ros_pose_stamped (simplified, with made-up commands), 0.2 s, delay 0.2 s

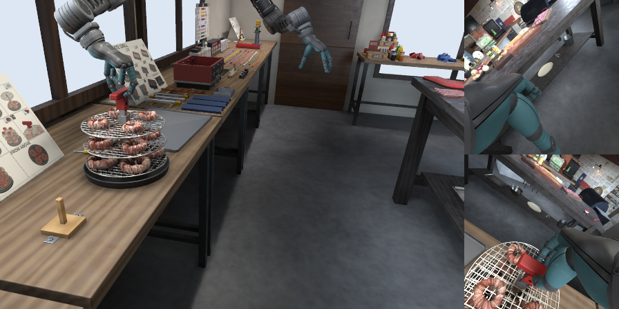R 277 -778 1109, 0 1 -100, 94 34 1, 21, tips 15 28 124, 24 64 125, 6 64 126, -10 43 55. L 562 45 1103, 0 0 -100, -100 0 0, 96, tips 15 12 123, 21 -106 124, 4 -106 125, -13 -107 122. Base. Camera 1031 -1449 1368, -45 79 -42, 86 52 5
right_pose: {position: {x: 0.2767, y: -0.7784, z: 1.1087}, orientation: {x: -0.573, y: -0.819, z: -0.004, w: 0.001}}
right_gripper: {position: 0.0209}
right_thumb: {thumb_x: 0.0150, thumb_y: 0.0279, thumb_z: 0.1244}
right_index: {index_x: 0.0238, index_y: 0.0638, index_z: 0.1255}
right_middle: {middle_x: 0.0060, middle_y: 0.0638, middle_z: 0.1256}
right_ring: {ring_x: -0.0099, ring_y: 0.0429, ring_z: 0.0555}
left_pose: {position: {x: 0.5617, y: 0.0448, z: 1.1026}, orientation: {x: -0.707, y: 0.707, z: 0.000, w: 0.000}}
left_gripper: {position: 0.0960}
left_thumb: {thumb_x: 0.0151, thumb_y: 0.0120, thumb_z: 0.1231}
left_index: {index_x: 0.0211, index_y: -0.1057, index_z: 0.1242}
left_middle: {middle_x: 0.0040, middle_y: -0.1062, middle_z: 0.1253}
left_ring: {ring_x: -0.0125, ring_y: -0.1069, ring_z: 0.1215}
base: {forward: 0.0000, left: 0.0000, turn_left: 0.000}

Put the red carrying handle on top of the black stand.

right_pose: {position: {x: 0.2767, y: -0.7781, z: 1.0910}, orientation: {x: -0.573, y: -0.819, z: -0.003, w: 0.000}}
right_gripper: {position: 0.0059}
right_thumb: {thumb_x: 0.0171, thumb_y: 0.0452, thumb_z: 0.1190}
right_index: {index_x: 0.0222, index_y: 0.0540, index_z: 0.1226}
right_middle: {middle_x: 0.0056, middle_y: 0.0551, middle_z: 0.1224}
right_ring: {ring_x: -0.0099, ring_y: 0.0421, ring_z: 0.0560}
left_pose: {position: {x: 0.5616, y: 0.0444, z: 1.1026}, orientation: {x: -0.707, y: 0.707, z: 0.001, w: 0.000}}
base: {forward: 0.0001, left: -0.0001, turn_left: 0.000}
